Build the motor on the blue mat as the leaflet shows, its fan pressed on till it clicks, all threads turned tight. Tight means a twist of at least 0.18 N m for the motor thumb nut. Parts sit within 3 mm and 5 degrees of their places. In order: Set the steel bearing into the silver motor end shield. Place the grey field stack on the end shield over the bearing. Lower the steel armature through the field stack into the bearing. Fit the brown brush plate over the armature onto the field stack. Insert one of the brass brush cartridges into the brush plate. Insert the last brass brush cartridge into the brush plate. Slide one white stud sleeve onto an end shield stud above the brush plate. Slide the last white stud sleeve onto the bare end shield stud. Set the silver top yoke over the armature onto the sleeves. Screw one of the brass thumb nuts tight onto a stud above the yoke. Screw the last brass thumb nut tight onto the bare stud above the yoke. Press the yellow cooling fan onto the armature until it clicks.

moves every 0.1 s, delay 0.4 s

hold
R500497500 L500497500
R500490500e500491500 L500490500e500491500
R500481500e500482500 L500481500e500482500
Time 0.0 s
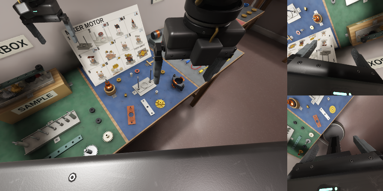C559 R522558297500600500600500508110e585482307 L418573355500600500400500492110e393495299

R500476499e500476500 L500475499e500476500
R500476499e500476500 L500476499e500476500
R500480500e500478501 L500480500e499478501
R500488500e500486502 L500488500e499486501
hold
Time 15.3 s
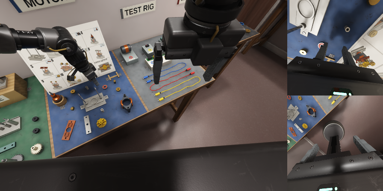C559 R522558297500600500600500508110e585482307 L426646363507599508430500571046e389544316

L523500494500511500500e512496506
L526500493500512500500e515496507
L524499494500509500500
L519500494500505500500
L510500497
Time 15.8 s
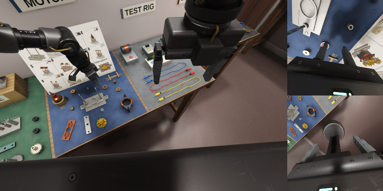C559 R522558297500600500600500508110e586482307 L430646362508599507434500575046e391544317

hold
hold
hold
hold
L500508500
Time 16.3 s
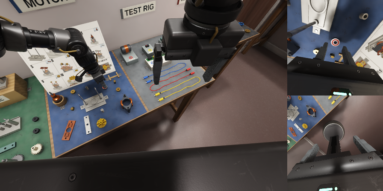C559 R522558297500600500600500508110e585482307 L439646360509599506443500582046e396543319

L500517500
L500521499
L499518500
L500511500
hold
hold
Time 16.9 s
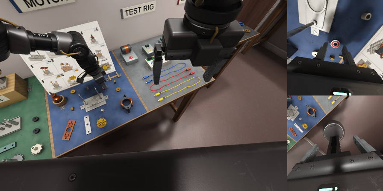C559 R522558297500600500600500508110e585482307 L439651360509599506443500582046e397545320

hold
hold
L499500500500500500481
hold
hold
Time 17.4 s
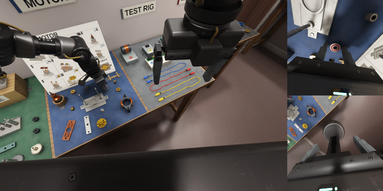C559 R522558297500600500600500508110e585482307 L439655360509599506443500582046e397549320

hold
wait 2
L500494499500500500495
L500484498
L498470495500501500500e494474496
L496457488500502500500e489464492
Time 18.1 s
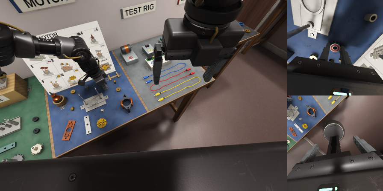C559 R522558297500600500600500508110e585482307 L438655360509599506443500582031e397549320

L494447483499503500500e482461487
L492444480499503500500e479461483
L491444478e479461480
L490446475500502500500e479462477
L489461471500503500500
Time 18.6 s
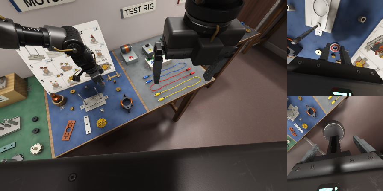C559 R522557297500600500600500508110e585482307 L437641357509599506444500583031e394540318

L487487465499503500500
L487518467499503500500
L490541477499503500500
L493552486
L496551491500502500500
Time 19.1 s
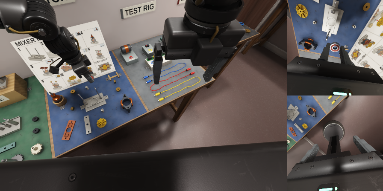C559 R522558297500600500600500508110e585482307 L433617344509599506448499586031e383522308

L498541493e495536503
L498529494
L499517496
hold
hold
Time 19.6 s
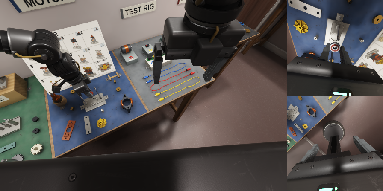C559 R522558297500600500600500508110e586482307 L429638335509599505452500588031e377534306

hold
hold
hold
L499501500
L498504501
